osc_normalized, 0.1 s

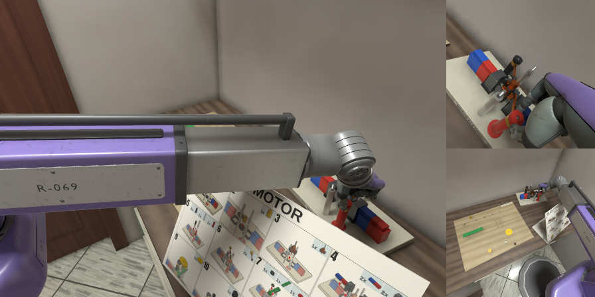R 758 -181 112, 0 0 -100, 99 14 0, 3, tips 12 30 122, 15 63 122, 7 33 70, -8 28 65, -16 31 56. Base. Camera 282 -422 584, 41 72 -57, 86 -51 -3

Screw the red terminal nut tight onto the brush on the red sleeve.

[0.000, 0.000, 0.000, 0.000, 0.001, 0.005, 1.00, -0.031, -0.069, 0.022, -0.006, 0.051, 0.010, 0.000, 0.000, 0.000, 0.000, 0.000, 0.000, -0.007, 0.000, -0.003, 0.000, 0.000, 0.000]
